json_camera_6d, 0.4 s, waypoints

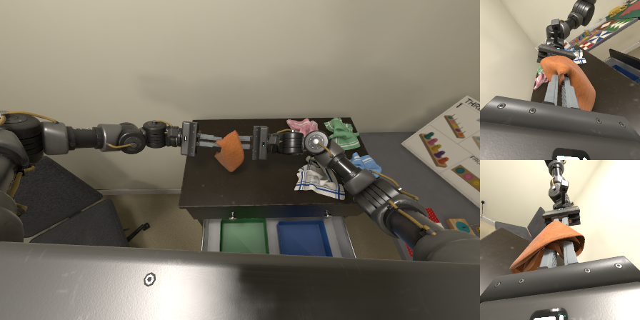R -28 -62 633, -100 -3 2, 3 -97 -25, 13. L -74 -62 632, 99 11 10, -13 97 21, 9. Base. Camera 1051, 0 -54 -84
{"right": {"position": [-0.028, -0.062, 0.633], "rotation": [-0.026, 0.248, -0.968, 0.028, -0.968, -0.249], "gripper": 0.013}, "left": {"position": [-0.074, -0.062, 0.632], "rotation": [0.073, 0.217, -0.973, -0.130, 0.970, 0.206], "gripper": 0.009}, "base": [0.000, 0.000, 0.000]}

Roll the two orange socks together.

{"right": {"position": [-0.005, -0.061, 0.632], "rotation": [-0.025, 0.248, -0.969, 0.029, -0.968, -0.248], "gripper": 0.013}, "left": {"position": [-0.074, -0.062, 0.632], "rotation": [0.073, 0.217, -0.973, -0.130, 0.970, 0.207], "gripper": 0.005}, "base": [0.000, 0.000, 0.000]}
